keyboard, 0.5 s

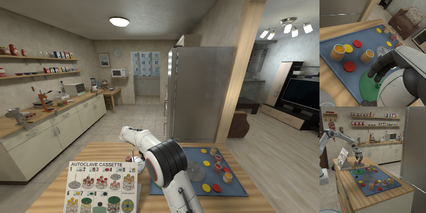R -81 662 613, -1 100 0, 95 1 31, 59, tips 21 26 176, 34 106 178, 9 106 178, -14 58 94, -30 55 84. Base. Camera 819, 0 37 93, 100 0 0

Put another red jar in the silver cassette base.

> d122 f7 q2 x1
